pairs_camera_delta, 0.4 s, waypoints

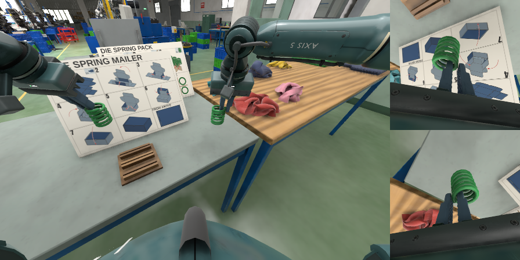R 102 -76 446, 2 56 83, -99 -8 7, 10. L -298 -70 354, 5 35 94, -99 -9 8, 11. Base. Head 0 40. Camera 360, 0 -76 -65

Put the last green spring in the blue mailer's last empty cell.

R: position x=-1 y=-1 z=-1 rotation rx=+0.1 ry=+0.0 rz=+0.0 grip=-10 | L: position x=-1 y=+0 z=-1 rotation rx=+0.1 ry=+0.1 rz=-0.1 grip=-11 | base forward=-11 left=+27 turn_left=+10.1 | head pan=+0.1 tilt=+0.0
